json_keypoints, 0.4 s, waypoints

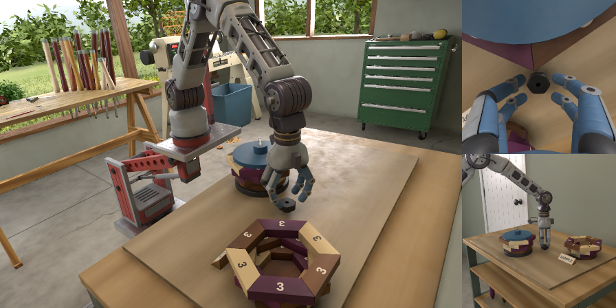R 869 -205 57, -1 1 -100, 56 83 0, 42, tips 18 -28 147, 18 29 147, -18 29 147, -18 -29 147. Base. Camera 1175 -736 472, -61 67 -43, 76 64 -8
{"arm": {"points": [869.5, -206.2, 176.9, 851.8, -230.9, 56.8, 886.0, -179.7, 57.0], "thumb": [18.1, -28.4, 146.7], "index": [18.4, 29.2, 146.9], "middle": [-18.4, 28.9, 146.9], "ring": [-18.4, -29.1, 146.6]}, "base": [0.0, 0.0, 0.000]}

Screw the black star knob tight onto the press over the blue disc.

{"arm": {"points": [869.0, -206.1, 151.9, 855.4, -224.6, 31.8, 881.4, -185.8, 32.0], "thumb": [18.1, -21.4, 146.7], "index": [18.4, 21.3, 146.9], "middle": [-18.4, 21.3, 146.9], "ring": [-18.4, -22.2, 146.6]}, "base": [0.0, 0.5, 0.000]}
